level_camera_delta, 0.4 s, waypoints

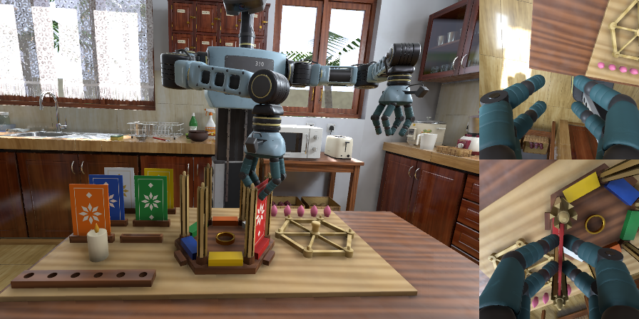R 57 173 509, -1 100 1, -91 -1 41, 0, tips 19 -6 131, 19 10 131, -19 9 131, -19 -8 131. L 470 43 747, 0 100 0, -97 0 -23, 32, tips 19 24 131, 19 -24 131, -19 -24 131, -19 24 131. Base. Camera 347, 1 20 98, 100 -4 0

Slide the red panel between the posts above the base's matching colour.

R500460500500501499520t500488500i500508500m500509500r500490500 L499500500500500500501t500500500i500499500m500499500r500500500 B500500500
